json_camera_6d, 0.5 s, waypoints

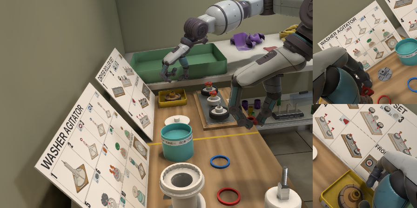R 86 -103 1267, 8 91 40, -96 17 -20, 18, tips 24 31 133, 25 85 135, 9 54 93. L 216 33 627, 6 91 42, 100 -3 -8, 11, tips 22 -40 153, 35 -75 155, 9 -67 154. Camera 502, -13 -90 -41
{"right": {"position": [0.086, -0.103, 1.267], "rotation": [0.256, 0.366, -0.895, -0.963, 0.174, -0.205], "gripper": 0.018, "thumb": [0.024, 0.031, 0.133], "index": [0.025, 0.085, 0.135], "middle": [0.009, 0.054, 0.093]}, "left": {"position": [0.216, 0.033, 0.627], "rotation": [0.063, -0.420, 0.906, 0.996, -0.029, -0.082], "gripper": 0.011, "thumb": [0.022, -0.040, 0.153], "index": [0.035, -0.075, 0.155], "middle": [0.009, -0.067, 0.154]}}

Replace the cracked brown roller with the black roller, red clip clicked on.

{"right": {"position": [0.069, -0.066, 1.272], "rotation": [0.251, 0.375, -0.892, -0.965, 0.173, -0.198], "gripper": 0.018, "thumb": [0.024, 0.031, 0.133], "index": [0.026, 0.085, 0.135], "middle": [0.009, 0.055, 0.092]}, "left": {"position": [0.216, 0.033, 0.627], "rotation": [0.062, -0.420, 0.905, 0.996, -0.031, -0.083], "gripper": 0.000, "thumb": [0.020, -0.051, 0.150], "index": [0.032, -0.065, 0.152], "middle": [0.009, -0.066, 0.154]}}
